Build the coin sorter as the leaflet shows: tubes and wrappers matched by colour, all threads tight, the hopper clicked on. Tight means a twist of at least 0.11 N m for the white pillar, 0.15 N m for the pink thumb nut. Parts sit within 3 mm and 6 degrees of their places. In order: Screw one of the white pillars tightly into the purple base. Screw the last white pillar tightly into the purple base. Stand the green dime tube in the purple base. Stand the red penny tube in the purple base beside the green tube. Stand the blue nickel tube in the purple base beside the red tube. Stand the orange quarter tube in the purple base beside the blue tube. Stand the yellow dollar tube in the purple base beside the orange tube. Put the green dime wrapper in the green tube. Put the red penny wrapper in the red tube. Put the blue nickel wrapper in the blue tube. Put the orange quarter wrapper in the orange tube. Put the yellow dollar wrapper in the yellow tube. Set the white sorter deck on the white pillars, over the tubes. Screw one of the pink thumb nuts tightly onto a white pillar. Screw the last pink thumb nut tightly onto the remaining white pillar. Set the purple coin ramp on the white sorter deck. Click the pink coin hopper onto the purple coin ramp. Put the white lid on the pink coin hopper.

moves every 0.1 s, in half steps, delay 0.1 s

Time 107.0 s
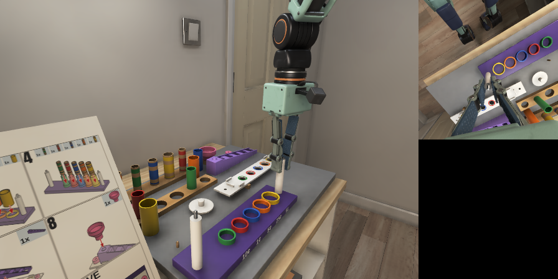C519 R544559376500600501411500455017e564428315

R498504496498614499500e464516479
R496504495498614499500
R496504495498616499500
R496504495497614501500e455522478
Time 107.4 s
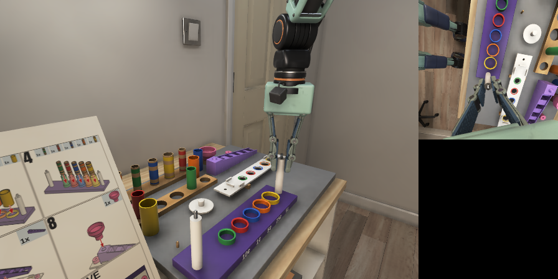C519 R544559376500600501404500527017e557431311

R496504495497614501500
R496504495498616499500
R496504495498614499500
R496506495498616499500e447540476
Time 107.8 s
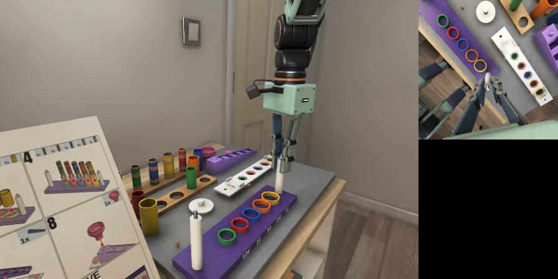C519 R544559377500600500467500595017e548436306

R496506495498616499500
R498506496498614499500
R498506496497614501500
R498506496497616501500e453550481
